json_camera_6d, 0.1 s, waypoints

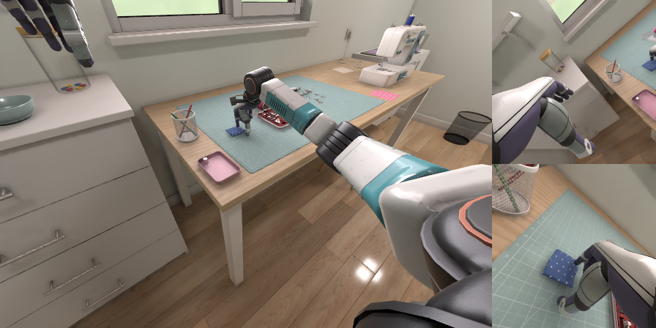R -15 -143 750, 3 80 59, -46 -52 72, 43, tips 15 5 122, 15 90 122, 6 36 86, -9 31 79, -18 32 70. L -228 -159 255, 0 76 65, 61 52 -60, 93, tips 15 10 122, 21 -103 119, 4 -105 123, -13 -106 119, -28 -102 98. Camera 1180, 0 -76 -65
{"right": {"position": [-0.015, -0.143, 0.750], "rotation": [-0.889, 0.297, -0.350, -0.457, -0.517, 0.724], "gripper": 0.043, "thumb": [0.015, 0.005, 0.122], "index": [0.015, 0.090, 0.122], "middle": [0.006, 0.036, 0.086], "ring": [-0.009, 0.031, 0.079], "little": [-0.018, 0.032, 0.070]}, "left": {"position": [-0.228, -0.159, 0.255], "rotation": [0.795, -0.396, 0.460, 0.607, 0.518, -0.602], "gripper": 0.093, "thumb": [0.015, 0.010, 0.122], "index": [0.021, -0.103, 0.119], "middle": [0.004, -0.105, 0.123], "ring": [-0.013, -0.106, 0.119], "little": [-0.028, -0.102, 0.098]}}

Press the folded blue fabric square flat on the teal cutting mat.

{"right": {"position": [-0.014, -0.140, 0.752], "rotation": [-0.888, 0.298, -0.351, -0.459, -0.508, 0.729], "gripper": 0.043, "thumb": [0.015, 0.005, 0.123], "index": [0.015, 0.090, 0.122], "middle": [0.006, 0.036, 0.087], "ring": [-0.008, 0.032, 0.077], "little": [-0.018, 0.033, 0.071]}, "left": {"position": [-0.228, -0.159, 0.256], "rotation": [0.793, -0.398, 0.461, 0.609, 0.518, -0.601], "gripper": 0.093, "thumb": [0.015, 0.010, 0.122], "index": [0.021, -0.103, 0.119], "middle": [0.004, -0.105, 0.123], "ring": [-0.013, -0.106, 0.119], "little": [-0.028, -0.102, 0.098]}}
